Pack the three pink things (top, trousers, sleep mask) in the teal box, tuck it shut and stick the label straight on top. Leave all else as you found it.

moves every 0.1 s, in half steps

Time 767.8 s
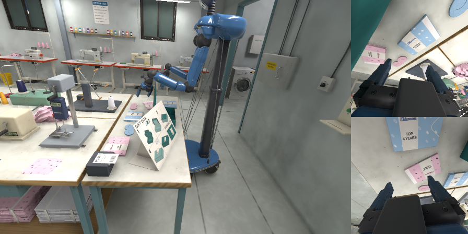C526 R468632685473596489515493401094e560598690 L434625586463589526421485441094e532596580

hold
R496510493504484502500
R487524482510460502500
R482534473514446501500
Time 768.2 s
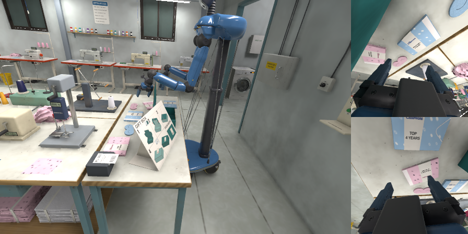C526 R466635683475596488534498406094e559598690 L434625586463589526421485441094e532596580

R480536472515442502500
R480536472515440502500
R482534473515440502500
R482534473514440501500
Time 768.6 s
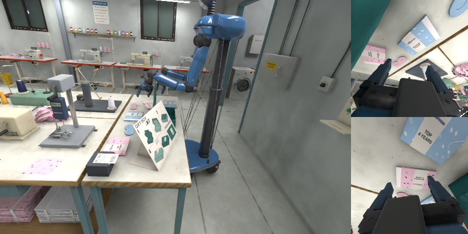C526 R462644677479597489573508432094e554598690 L434625586463589526421485441094e532596580

R482534473513442502500
R482536473513442502500
R482536473513440502500
R480536475513440502500
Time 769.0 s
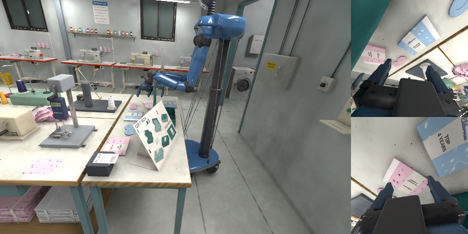C526 R457652671482598490595514472094e548598689 L434625586463589526421485441094e532596580

R482534473513442502500
R482534473513442502500
R482536473511440501500
R480534475511440501500
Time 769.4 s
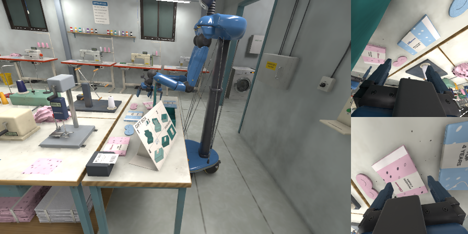C526 R453660665486599492597516518094e540596687 L434625586463589526421485441094e532596580

R482534473511442501500
R487524482507458502500
R495510491503480500500
hold
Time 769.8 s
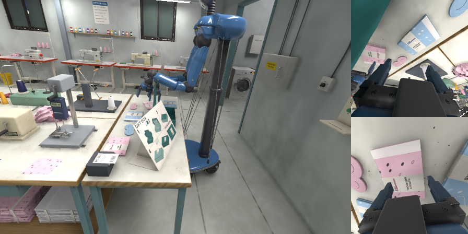C526 R451664661487599494589514543094e535595685 L434625586463589526421485441094e532596580

hold
hold
hold
R498514504500502503500
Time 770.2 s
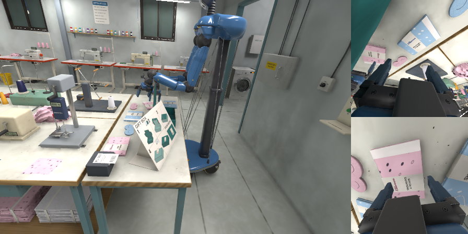C526 R451665662487599493589515543094e535595685 L434625586463589526421485441094e532596580

R497532505
R498542504
R497542500
R492530497
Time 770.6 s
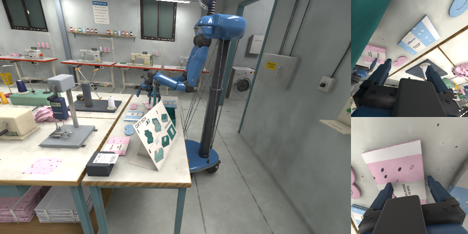C526 R450673662486599494589515542094e534595685 L434625586463589526421485441094e532596580

R486516494
R486512494
R493514495
R495514497
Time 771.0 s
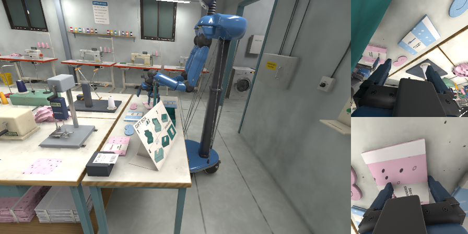C526 R448675661486599494589515542094e530594684 L435625586463589526421484441094e532596580

R495514497500502500494
R490514495
R486514494500502500488
R486514494
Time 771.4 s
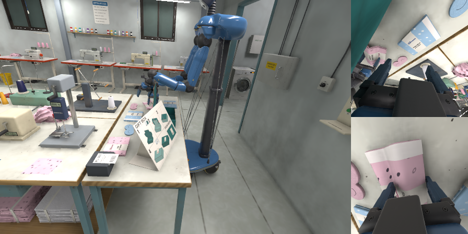C526 R445675660485599493589517542082e528593683 L435625586463589526421484440094e532596580

R497514497502500496489
R499510499
R504508502502500496493
R504506502
